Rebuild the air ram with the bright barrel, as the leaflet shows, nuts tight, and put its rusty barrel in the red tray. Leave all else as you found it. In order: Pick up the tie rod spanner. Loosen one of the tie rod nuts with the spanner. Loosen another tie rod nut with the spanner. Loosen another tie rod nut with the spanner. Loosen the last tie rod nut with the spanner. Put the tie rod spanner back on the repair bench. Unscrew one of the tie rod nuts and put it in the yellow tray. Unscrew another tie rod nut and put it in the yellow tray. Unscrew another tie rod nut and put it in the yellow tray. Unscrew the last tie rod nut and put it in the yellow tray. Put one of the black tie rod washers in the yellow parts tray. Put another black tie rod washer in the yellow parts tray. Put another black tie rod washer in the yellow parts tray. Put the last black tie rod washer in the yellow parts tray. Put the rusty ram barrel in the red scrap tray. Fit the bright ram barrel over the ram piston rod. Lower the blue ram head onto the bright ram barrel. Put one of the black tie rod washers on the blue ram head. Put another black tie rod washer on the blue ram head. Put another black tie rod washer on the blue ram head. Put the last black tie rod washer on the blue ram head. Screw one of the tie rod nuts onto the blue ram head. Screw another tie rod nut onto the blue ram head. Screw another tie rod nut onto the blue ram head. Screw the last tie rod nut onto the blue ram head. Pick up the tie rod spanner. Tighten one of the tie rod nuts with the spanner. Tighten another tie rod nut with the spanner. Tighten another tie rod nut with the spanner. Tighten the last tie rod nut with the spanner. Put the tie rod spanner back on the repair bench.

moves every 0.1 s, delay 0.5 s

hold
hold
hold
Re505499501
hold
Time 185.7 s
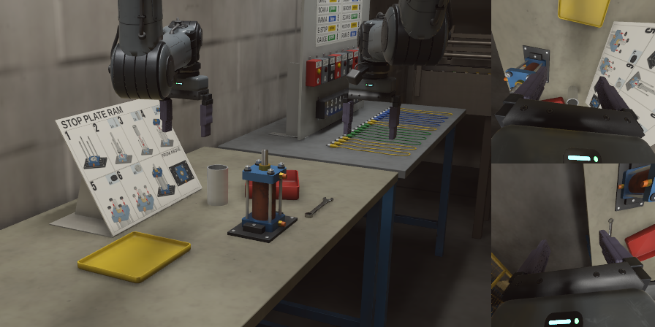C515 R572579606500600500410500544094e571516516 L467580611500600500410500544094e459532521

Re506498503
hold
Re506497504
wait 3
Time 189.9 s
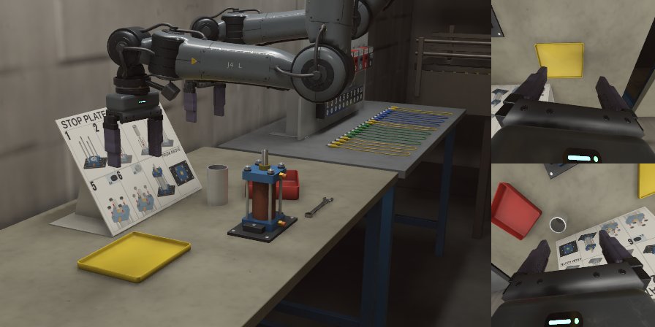C515 R473579651500600500440500420094e562515635 L449580549500600500441500420094e535532523

B507491520
B504494513
B502497507
hold
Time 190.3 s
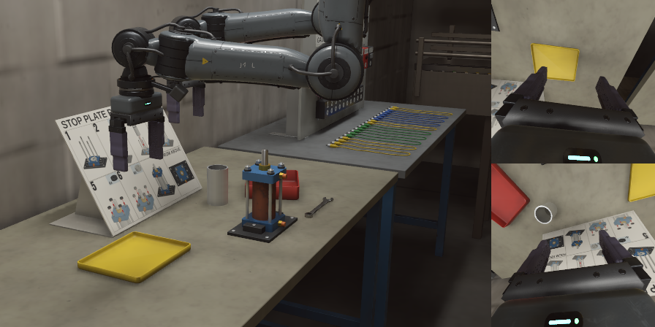C515 R463579647500600500452500412094e552515644 L452580543500600500452500412094e541532529

hold
hold
hold
hold
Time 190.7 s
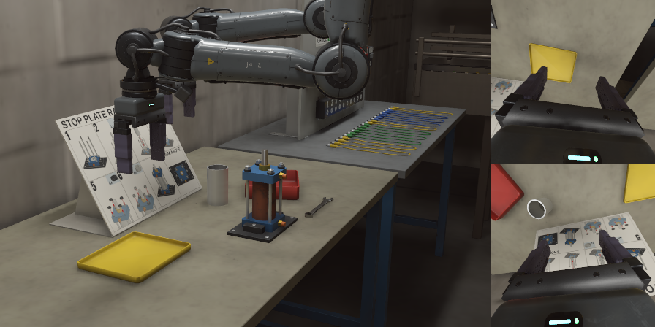C515 R459579645500600500457500410094e547515648 L454580540500600500457500410094e544532532

L499500501
L497499503499502501500
L492498507499506503500
L487496511498510505500
L482495517497513507500
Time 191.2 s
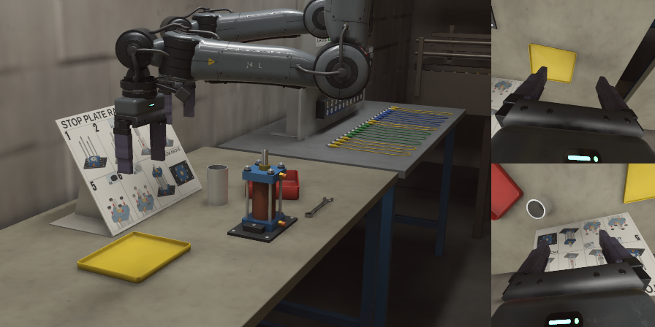C515 R458579645500600500457500410094e547515648 L454580540500600500457500410094e544532532

L479493522496516509500
L476491527496519511500
L473489531496522514500
L471487535495525516500
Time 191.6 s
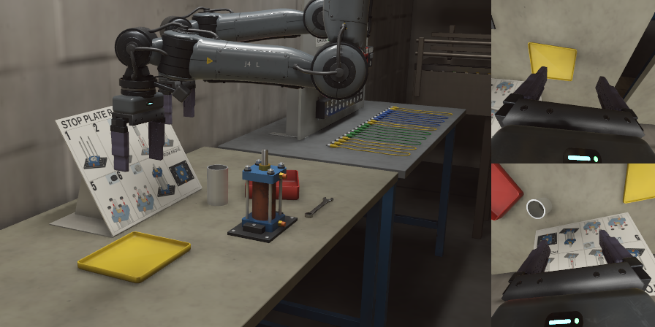C515 R458579645500600500457500410094e547515648 L452579542497600499451497413094e543532532

L471486537495526517500
L474486536496525517500e473491474
L479487534497525516500e471488470
L486490530498525514500e471484469
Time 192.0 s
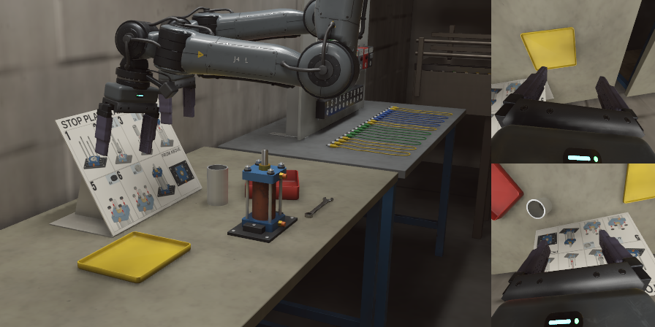C515 R458579645500600500457500410094e547515648 L441576553481598495431483429094e538532527

L494495528498525511500e472481469
L503502524498526508500e472478468
L512508519498527505500e472474467
L522513513496528502500e471470469
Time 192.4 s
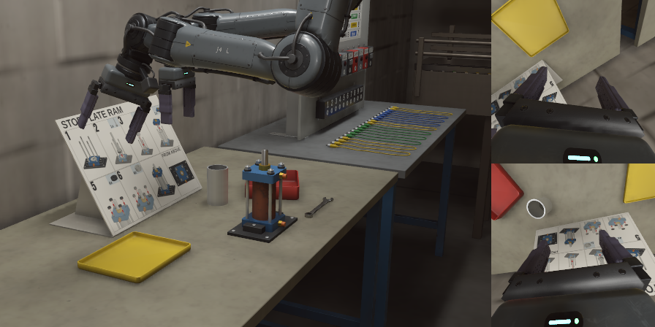C515 R458579645500600500457500410094e547515648 L429570568456590500417459461094e528529517

L531515509494530498500e470468473
L537514505493530495500e470467479
L540510500492529494500e472468484
L541508495490528494500e474470489
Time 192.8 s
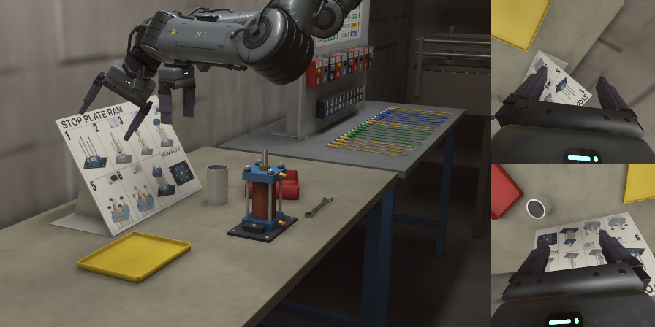C515 R458579645500600500457500410094e547515648 L428569580445582516416445497094e514520503

L540506489489526494500e476471493
L537505483489523494500e479472494
L534504476488521494500e482474495
L531504470488519493500e485476495
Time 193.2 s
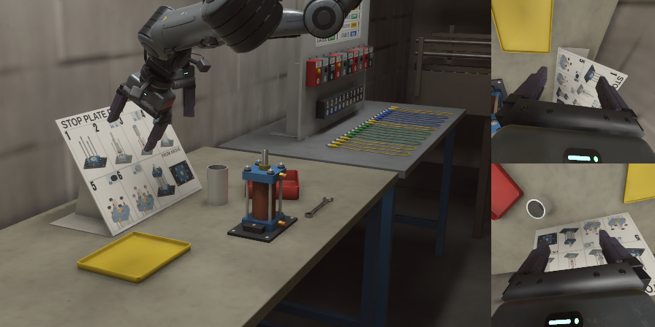C515 R458579645500600500457500410094e547515648 L442575583458586529423449538094e501507491

L528503466488516493500e488477494
L525502464489513493500e491479494
L522501465490511494500e493481495
L519499467490509494500e494484496
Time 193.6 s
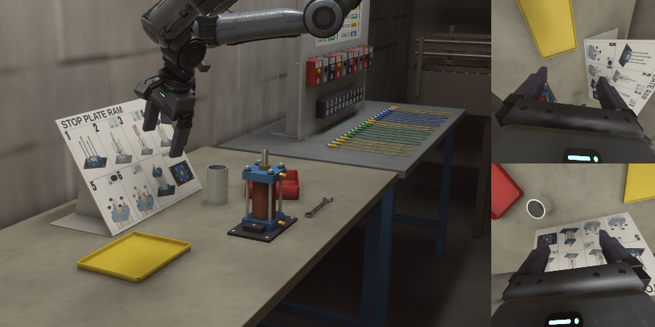C515 R458579645500600500457500410094e547515648 L459578577476594526440465572094e491494487

L515498471491507495500e495487497
L512499476493505496500e497490497
L509499481495503497500e498492497
L506499488497502498500e499495498
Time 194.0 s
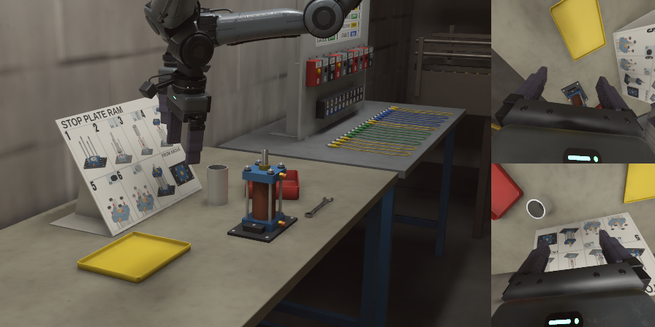C515 R458579645500600500457500410094e547515648 L471579562491599513456484588094e486484484

L503499494
L501500499499501499500
L500500500
hold
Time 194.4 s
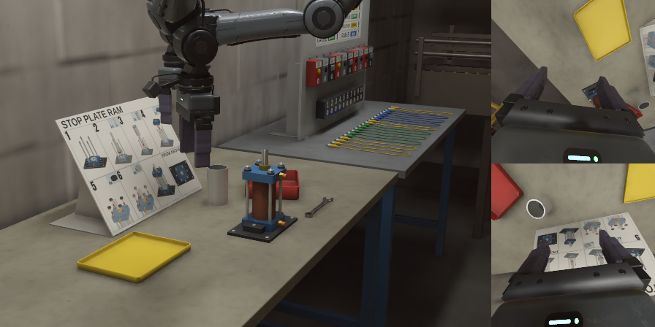C515 R458579645500600500457500410094e547515648 L478579550498600502464497593094e485478482

L500500500
hold
R498499503501499501500
R496497509502498503500
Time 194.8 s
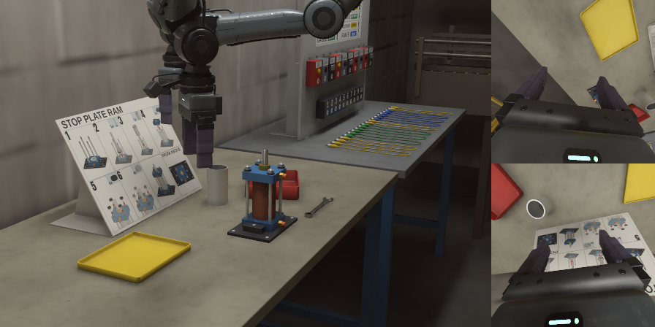C515 R458579645500600500457500410094e547515648 L479579547500600500466500594094e484476481

R493493517504497506500
R490490523506495508500
R488488527507492509500e505500522
R487485530508490511500e507499527
R489482532509488512500e510500531
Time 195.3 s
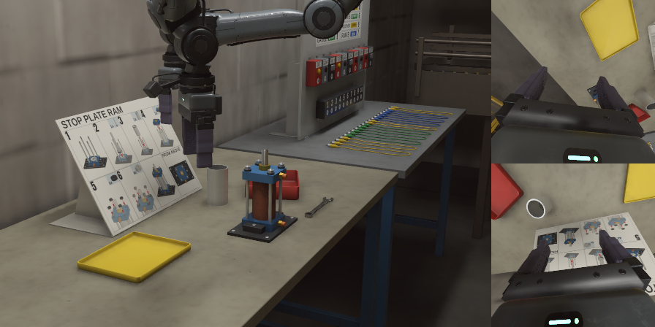C515 R458579645499600501457500410094e547515648 L479579547500600500466500594094e484476481

R492481531510486512500e513500534
R494482528511483511500e514498536
R499484524512481509500e516495539
R506488520511479507500e518492541
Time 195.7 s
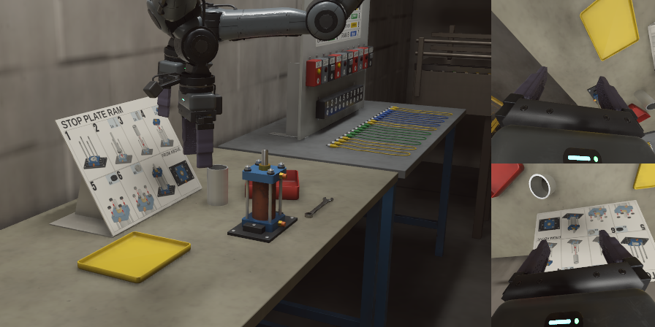C515 R454574654488599508465503407094e549516655 L479578547500600500466500594094e484476481

R514493515510478505500e521489542
R523498511509476502500e523487542
R532504508509475498500e525484542
R540509508508475495500e525480540
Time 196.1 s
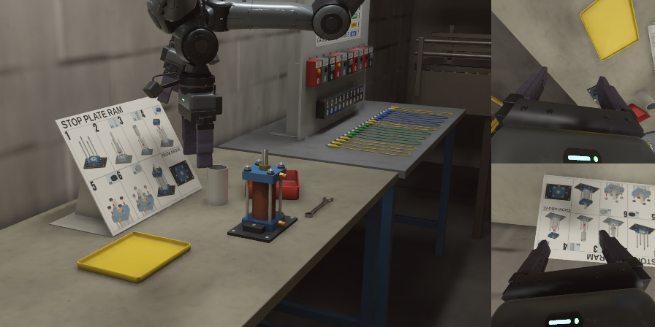C515 R450566668467593518484514402094e554515670 L479579548500600500466500594094e484476481

R547513509507475493500e526477539
R555516510507476490500e527475537
R562518511506478488500e527473533
R567519511504480486500e528472529
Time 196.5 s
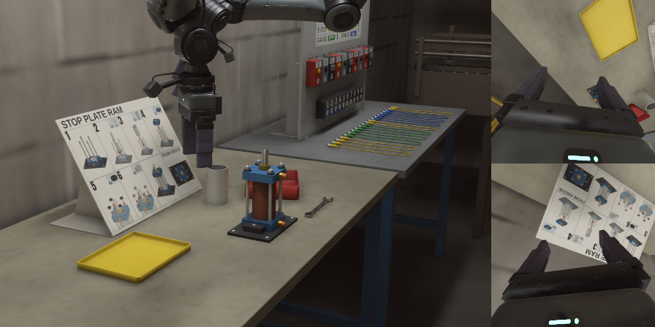C515 R456563675453586519516530406094e563510689 L479579548500600500466500594094e484476481

R571518512502483485500e528472525
R572515511501485485500e527473522
R572512510499487485500e526475518
R568509508498490486500e524477514
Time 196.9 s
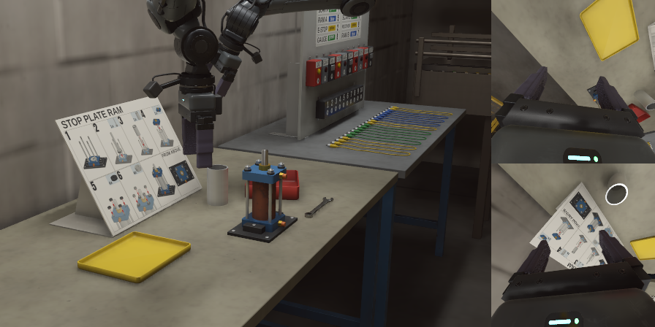C515 R477568679456589513553537423094e575501706 L479579548500600500466500594094e484476481

R561506506498492487500e521481510
R553503504498494489500e518484507
R544501502498495491500e514485506
R533501502498497493500
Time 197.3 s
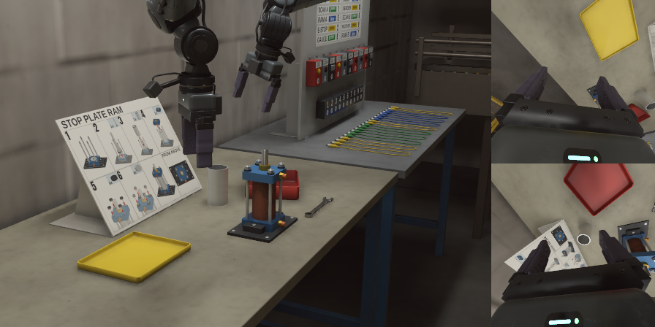C515 R508576684473596507578526443094e588488718 L479579548500600500466500594094e484476482

R521500501498498495500
R511500500499499497500
hold
R500500500
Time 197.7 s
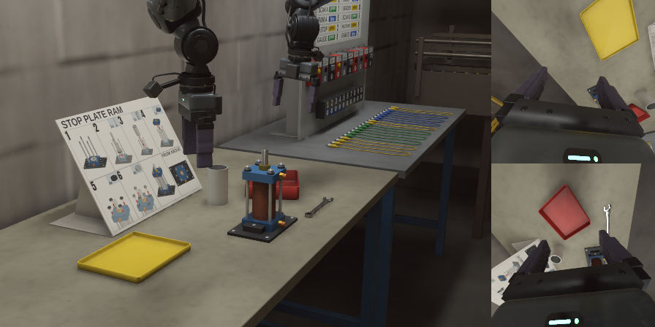C515 R536578687492600502588508453094e598479723 L479578548500600500466500594094e484476481

hold
hold
L500499500
R500499500e499501501 Le500501499
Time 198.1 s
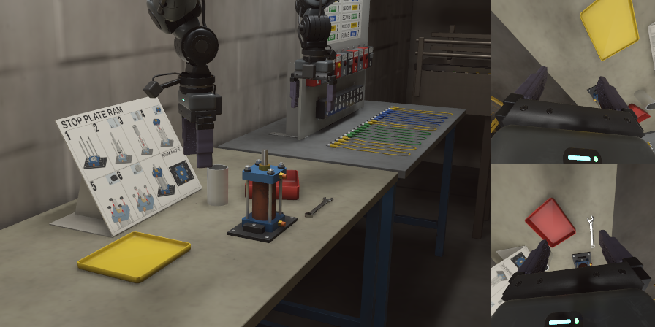C515 R546578687500600500590500456094e602476724 L479579548500600500466500594094e484476481

Re500504502 Le500505498
Re501508502 Le500508497
Re501509502 Le500508497
R499500500e501509502 Le499508498
Re500508501 L500501500e499507498
R500501500 Le500505499
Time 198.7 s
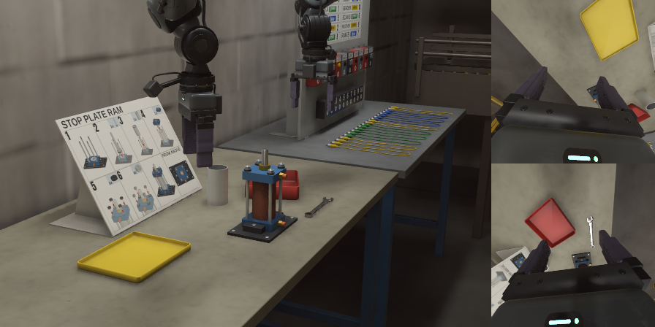C515 R546578687500600500590500456094e602476724 L479578548500600500466500594094e484476481

hold
R500500500
hold
L500500500
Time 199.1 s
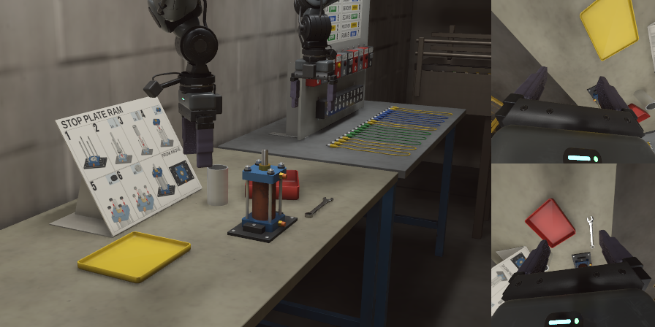C515 R546578687500600500590500456094e602480725 L479578548500600500466500594094e484480480

hold
R500496500
R500486500
R500484498500500500460
R501495495500500500460
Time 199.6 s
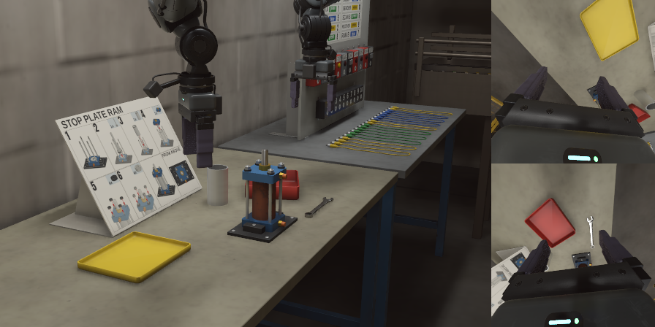C515 R546578687500600500590500456094e603481725 L479579548500600500466500594094e484481480

R501512488500500500460
R503529480
R503541473500500500460
R503547469500500500469
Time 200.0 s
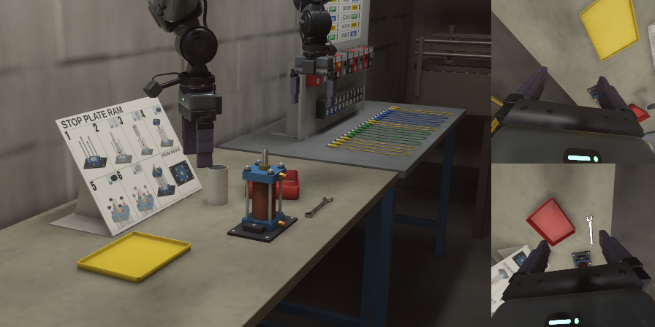C515 R546575687500600500590500456094e603480725 L479578548500600500466500594094e484481480

R504550468
R504550468
R504550468e486531481
R504549468
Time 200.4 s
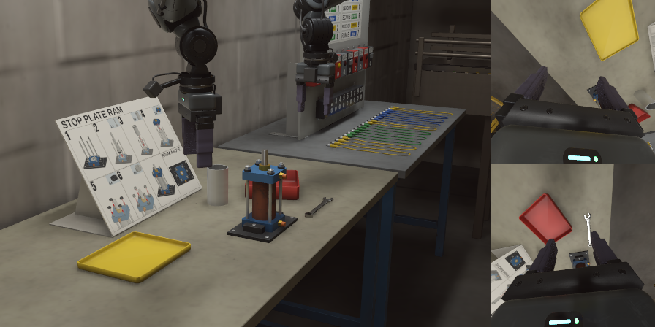C515 R547582681500600500590500456058e601484724 L479578548500600500466500594094e484481480

R503543472
R503532479
R502519488
R501508495
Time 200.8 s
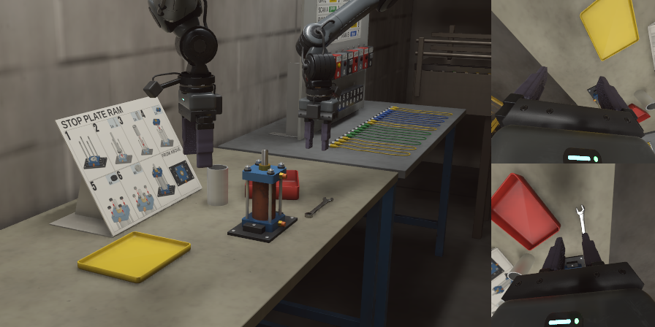C515 R549605666500600500590500456034e594499717 L479578548500600500466500594094e484481480

hold
hold
hold
R500512500500499500500
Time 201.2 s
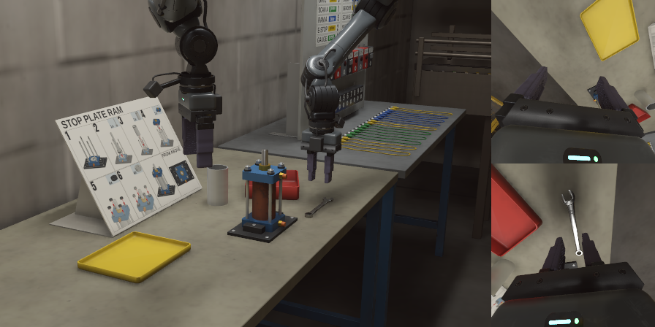C515 R550622655500600500590500456034e590510709 L479578547500600500466500594094e484481480

R499524500
R500530499
R500530500500499500500
R500523500
R499514500
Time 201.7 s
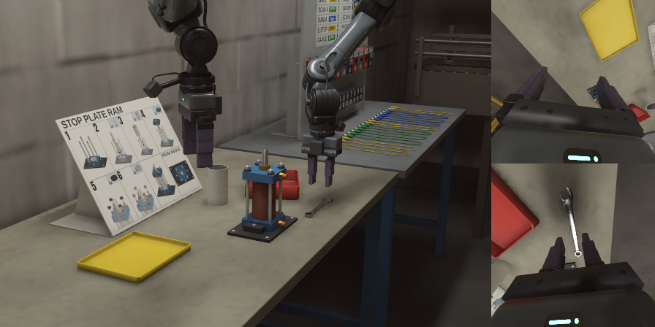C515 R550623655500600500590500456034e589512707 L479578548500600500466500594094e484481480

R500507500
hold
hold
R499499501500500500473
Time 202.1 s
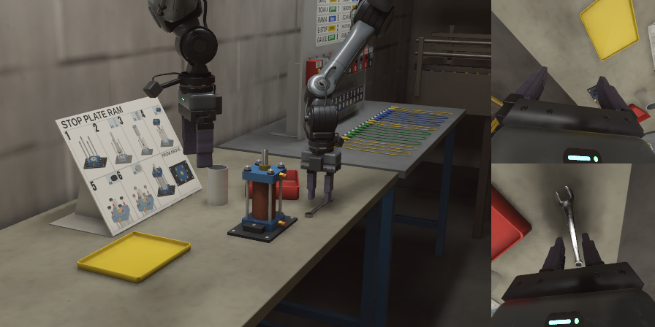C515 R550635655500600500590500457034e587517702 L479578548500600500466500594094e484481480

hold
R500500500
hold
hold
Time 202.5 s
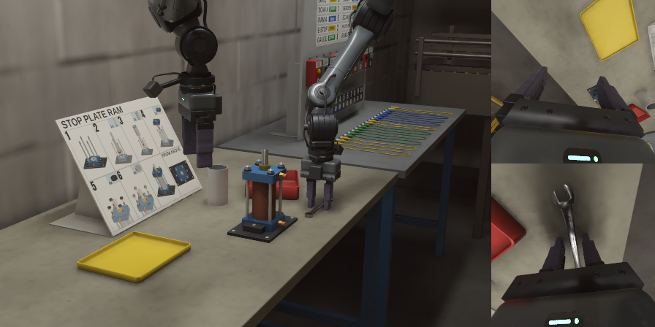C515 R550639655500600500591500458034e587518700 L479578548500600500466500594094e484481480

hold
hold
hold
hold
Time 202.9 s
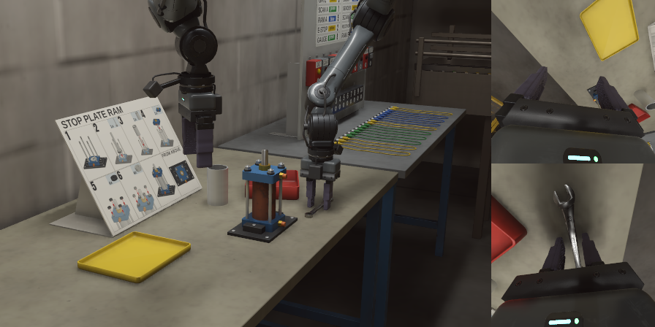C515 R550639655500600500591500458030e587518700 L479578548500600500466500594094e484481480

hold
R500487500e500493507
R499472499e502488514
R497458499500502500500e505485516
R493448495500505500500e504485515
R486444491500508500500e496489509
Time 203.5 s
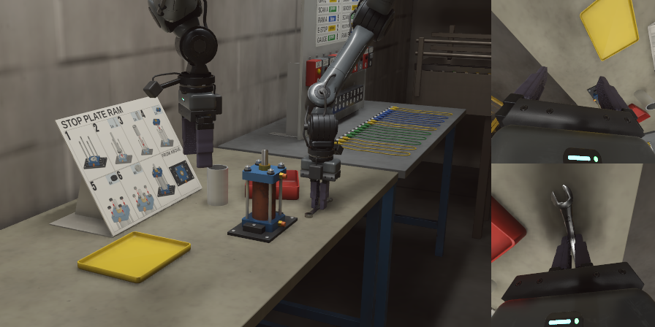C515 R550639655500600500591500458013e587518700 L479578548500600500466500594094e484481480

R481445487500511499500e487495502
R478446484500513499500e477498497
R475447482500513500500e463494495
R470453479500513499500e444485493
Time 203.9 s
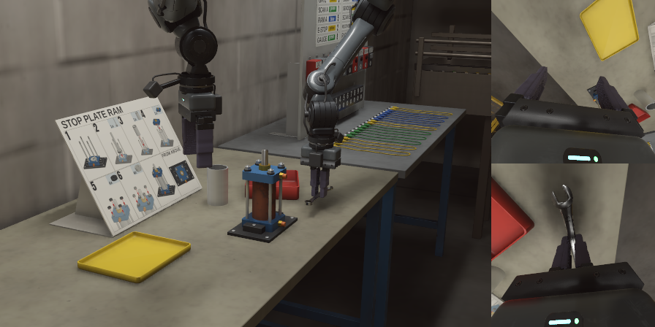C515 R549628654500600500590500457013e588514705 L479578548500600500466500594094e484481480

R464462475500513499500e431476488
R458476470501513499500e427472480
R455489467500513499500e430471471
R452496465500513500500e436469465
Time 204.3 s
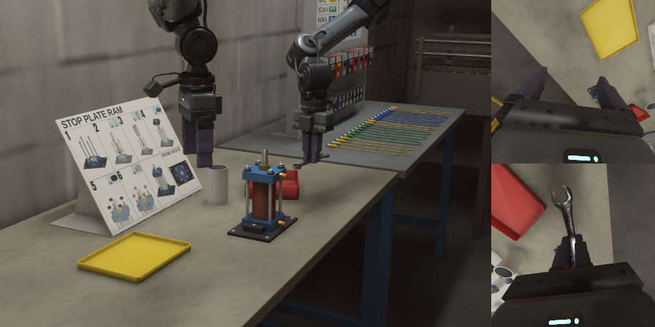C515 R542603649499600499582500443013e583510708 L479578548500600500466500594094e484481480

R450498465500513500500e444471459
R450499464500513500500e457482456
R451500464500513500500e465487453
R453499466500512500500e472490453
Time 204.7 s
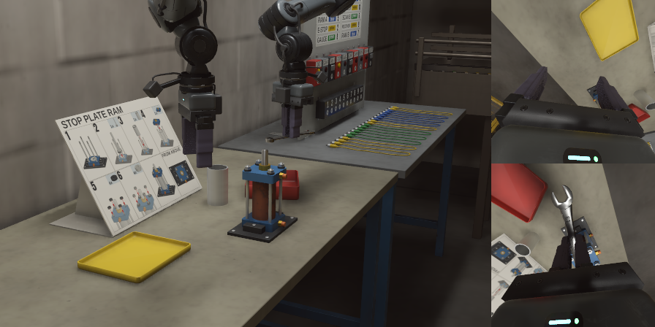C515 R527587638500600500569500428013e556501702 L479578548500600500466500594094e484481480

R455500468500511501500e480496455
R464508474500510501500
R473517480500508501500
R483524488500506501500
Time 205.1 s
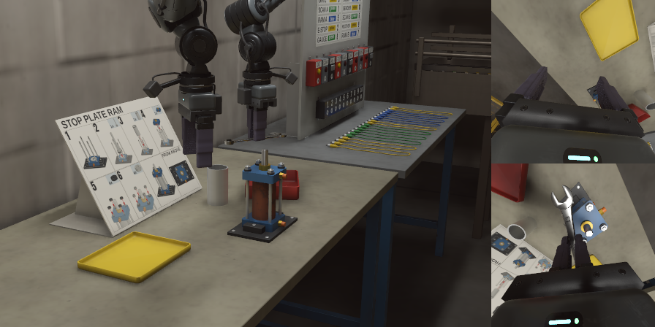C515 R505586622500600500553500415013e532490684 L479578548500600500466500594094e484481480

R492527495
R498524499500501500500
R500518500
R500509500
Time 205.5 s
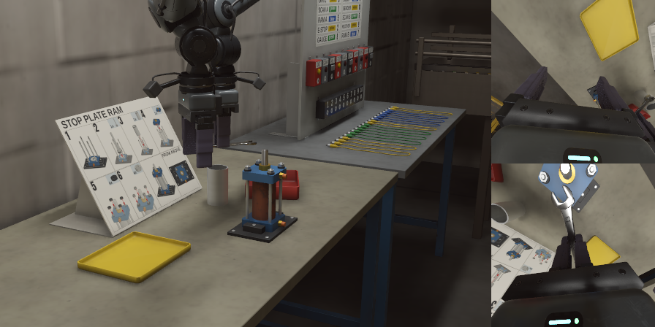C515 R486587608500600500538500407013e522488664 L479578547500600500466500594094e484481480

hold
R500500500
hold
R501500500
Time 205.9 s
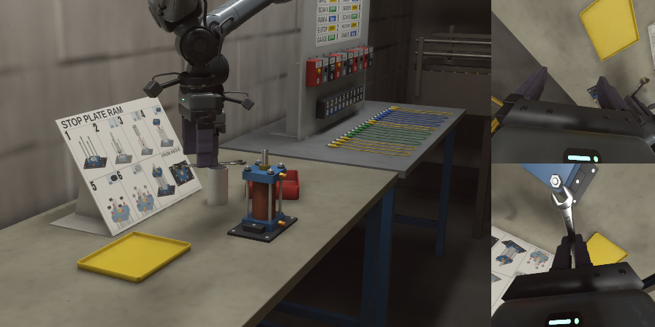C515 R481598604500600500532500405013e523494653 L479578548500600500466500594094e484481480

R502500501
R502500502
R502500502
R502500502
R503500502
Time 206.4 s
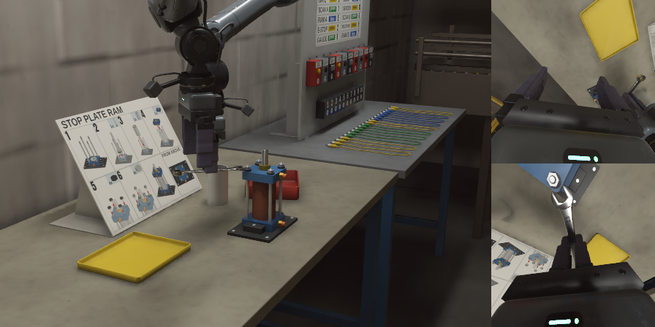C515 R481600604500600500532500405013e524495652 L479578548500600500466500594094e484481480

R503499502
hold
hold
hold
